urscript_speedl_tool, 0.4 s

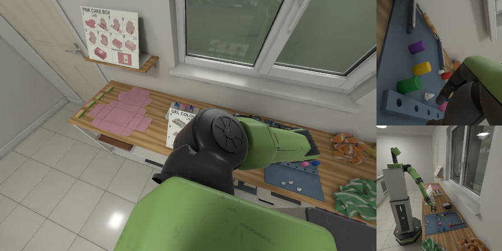R 570 771 259, 50 83 -26, 69 -19 70, 15, tips 15 26 125, 15 68 126, 6 43 74, -10 40 66. Base. Head -72 56. Camera 1603, 0 83 56, 100 0 0

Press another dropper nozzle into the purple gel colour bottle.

speedl(in_tool([-0.146, -0.145, 0.097, 0.26, -0.09, 0.14]), a=5)
rq_move(216)
set_thumb([0.000, 0.000, 0.000])
set_index([0.000, 0.000, 0.000])
set_middle([0.000, 0.000, 0.000])
set_ring([0.000, 0.000, 0.000])
set_base([0.000, 0.000, 0.000])
set_head([0.00, 0.00])
